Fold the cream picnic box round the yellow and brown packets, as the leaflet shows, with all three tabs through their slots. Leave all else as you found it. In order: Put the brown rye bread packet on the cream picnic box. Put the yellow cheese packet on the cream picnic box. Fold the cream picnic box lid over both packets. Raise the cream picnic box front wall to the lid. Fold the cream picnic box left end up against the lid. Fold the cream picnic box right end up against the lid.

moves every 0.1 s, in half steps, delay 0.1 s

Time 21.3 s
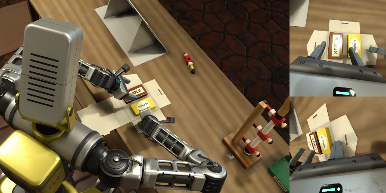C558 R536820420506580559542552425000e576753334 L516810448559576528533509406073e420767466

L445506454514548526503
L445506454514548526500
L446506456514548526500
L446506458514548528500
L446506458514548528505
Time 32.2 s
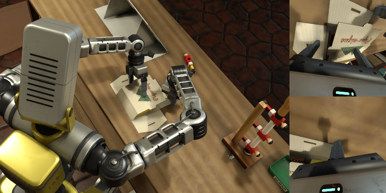C558 R564824442507600496586492450000e564745377 L524817454511589457544456422109e450758455

R488470500
R489472498
R499476496
R509480496501504504500
R512492508503520504500
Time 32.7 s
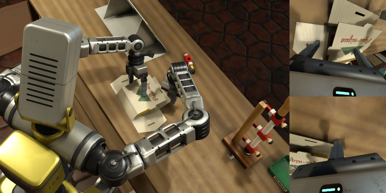C558 R563817441507600497586492450000e566742374 L524817454512589456544456422109e450758455

R508506521504538501500
R502512528506546501500
R500514531508548500500
R497520533509548502500
R494528532507542503500
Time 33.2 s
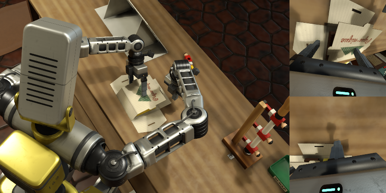C558 R565818446505600500565497424000e564743377 L524817454512589457544456422109e450758455

R491532524504526501500
R489534517e488508519
R487524505e493502508 L495524497494508499500e505508493
R487506497 L491524496494514499500
R493494495497500505500 L491524494496516501500
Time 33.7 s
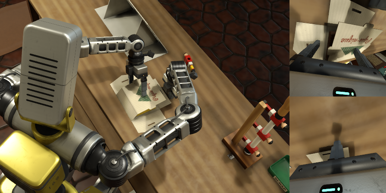C558 R562825451504600502548500412000e561746382 L524817454511589456543456421108e451758454

R496484499492500512500 L491524494496516501500
R491476498488500521500 L491524494496516499500
R487472497487500527500 L491524494494516499500
R482474500502498530500 L493524495494512499500
R476482503520498528500
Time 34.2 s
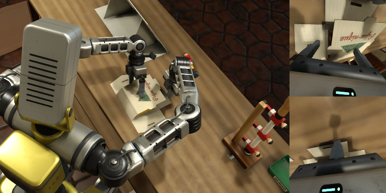C558 R559819449490599496548501412000e560746382 L522818454505590456533457416109e453757453

R476486501523500520500
R477486499515500511500
R485492499507500505500
hold
hold
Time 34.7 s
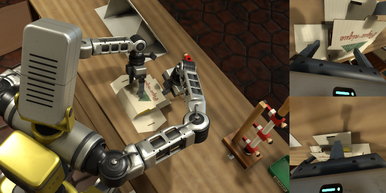C558 R553814449475596510547521414000e566746374 L522818454504590456532457416109e453757452

hold
R500502502
hold
hold
R500504502
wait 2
R496494501502500498500
R491486498503502495500
R491496496 L502522498494494499500
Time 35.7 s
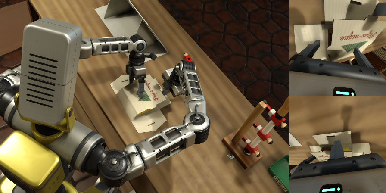C558 R552814449476597510547521414000e566746373 L522818454504590456532457416108e453757452

R491512494 L504522499493486497500
R484518491 L506522501493482497500
R477514488 L506522501493482497500
R475510489 L504524499494486499500
R477506488
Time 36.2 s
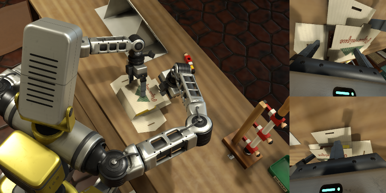C558 R549815447478597512546521414000e568745371 L524817454510589456541456420109e451758454

R480504490 L500524498496496501500
R484502493498500498500
R511502504494500491500
R543504518492500483500
R569510528491502477500
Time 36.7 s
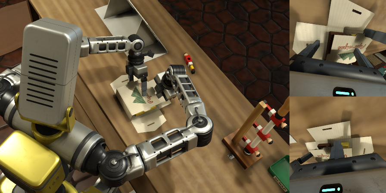C558 R546816445481598510547518414000e568745371 L524817454512589456544456422109e450758455

R578516531490502473500
R562524524491502475500 L497524496494500499500
R538530515492500481500
R516536507
R502536502
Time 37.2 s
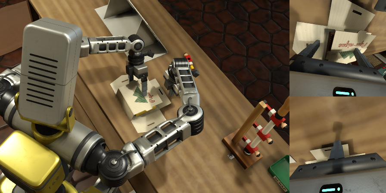C558 R562820451502600502548501412000e562746381 L524817454512589457545456422109e451758455

R493522495e500500502
R489508494
R489496496495502507500 L497524496
R493490497491502514500
R494484499490500519500
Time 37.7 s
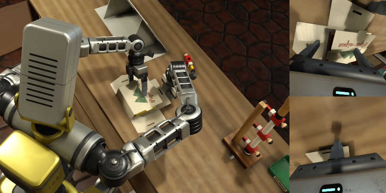C558 R560824450501600501548500412000e561747381 L524817454512589457545456422109e451758455

R489484496490498519500
R487484495491498516500
R485482497495500515500
R482482500505500513500
R480484502513500512500
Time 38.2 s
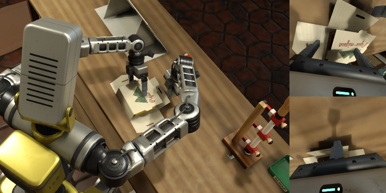C558 R558819448486599493548501412000e560747383 L524817454512589457545456422109e451758455

R484492503
R493498504503500504500
R496502503
hold
hold
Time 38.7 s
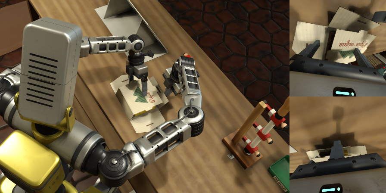C558 R555816449481598499548509413000e563746379 L524817454512589457545456422109e451758454

R496498499505502503500 L497524496496502499500
R489494496509506504500 L497526496498502500500
R485494495514506507500 L496526499498502500500
R483496497514502509500 L496526499498502500500
R487498499509500506500 L496524499
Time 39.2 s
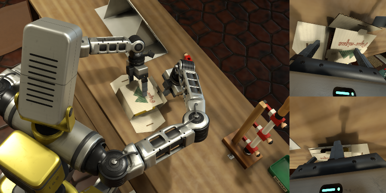C558 R553815448477597508544518412000e566746374 L524818454511590459546458421108e451757454

R489496498 L496522499493502497500
R489494498 L496522499489502498500
R487494497 L498522498489500498500
R485494495 L497522496491500498500
R482492493 L497522496493500497500
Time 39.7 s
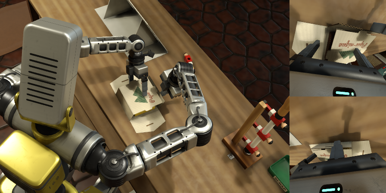C558 R550813447476596511544521413000e568745371 L524817454512589456545456422109e451758454

R482494493
R482494493
R485496495 L498526498
L500528498500498502500
R491498498 L500528498501498504500
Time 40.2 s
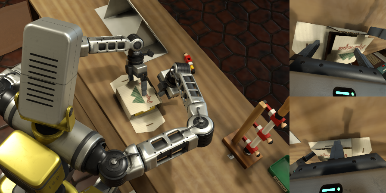C558 R547812445477597511544521413000e568744369 L524817454513588455543454423110e450758455

L500528498
L500528498501496504500
R491498498
L500528500501492504500
L502528500501490504500
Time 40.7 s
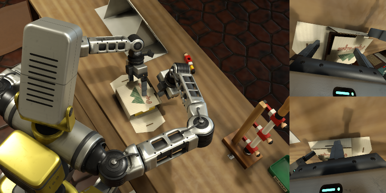C558 R547812445477597511544521413000e568744369 L524817454512589456544456422109e450758455

L502526500498490502500
L502524500496490501500
R496504501
R496504499
R496502499
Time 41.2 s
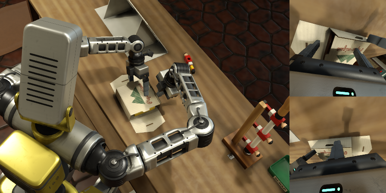C558 R546812445476596511544521413000e568744369 L525818455514590459551458425109e450758455

R498502500
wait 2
R514504499500500500500 L493504504
R529504494500500498500 L486486513498500498500
R540504465502502491500 L470476535506502501500
R537502431505504483500 L458472554516506501500e463466528
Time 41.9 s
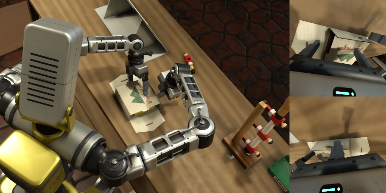C558 R549812444476597511544521413000e569744368 L524817456514590459551458425110e448757456

R531506414504504481500e526478417 L450478564523510501500e463464528
R522510412500502482500 L448486566523510503460e460468523
R500518412492502483500 L448492564526508505460e459478521
R478526415485502487500 L451498561528506506460e467480517
R461532422481500488500 L462520551529504510460
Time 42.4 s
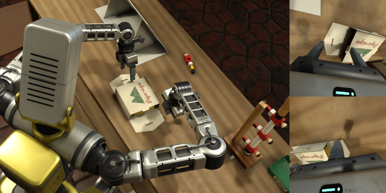C558 R555815422493599512545514412000e575740348 L511811472509597477546475415071e437749463

R455532430479500488500 L475542538529504512460
R460528443482500492500 L485550526527502513469
R469520459487500495500 L491544516525500511500
R483510477 L497528507514500507500
L498510500505500503500
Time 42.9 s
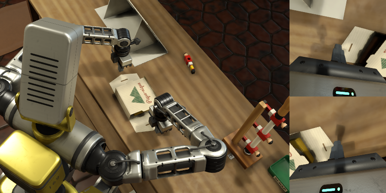C558 R544822405502600496545496411000e575741348 L504821482499600503545503411000e437749464

hold
L500500500
hold
hold
hold
R498500498 L500502498
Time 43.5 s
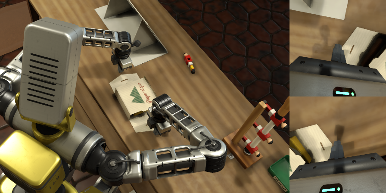C558 R544822404502600495545495411000e575741348 L504822482498600505545505411000e437749463

hold
L500502500
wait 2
R497506507 L498508498
R494514511 L498514498
R494516509 L498516500
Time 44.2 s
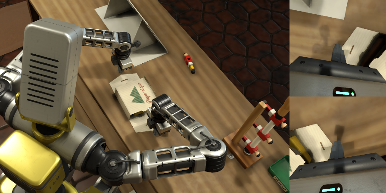C558 R543823404502600496545495411000e575741348 L504823482498600505545505411000e437750463

R495514505500498500500 L500512498
R496508509 L504506491
R495504513 L507506486
R495500513500500500500 L507502486
R496494509 L506496489
